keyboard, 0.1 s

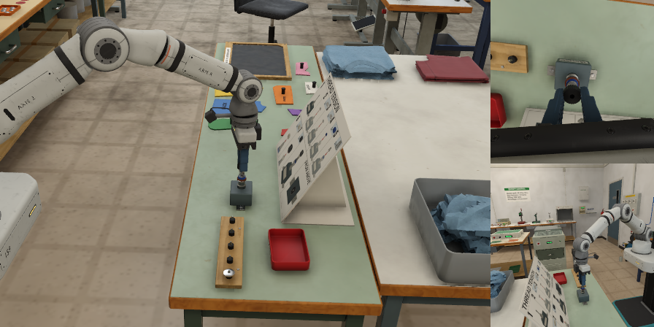R 16 764 1303, 0 100 0, -18 0 98, 23. Base. Camera 877, 2 50 86, 100 -3 0

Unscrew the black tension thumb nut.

> z15
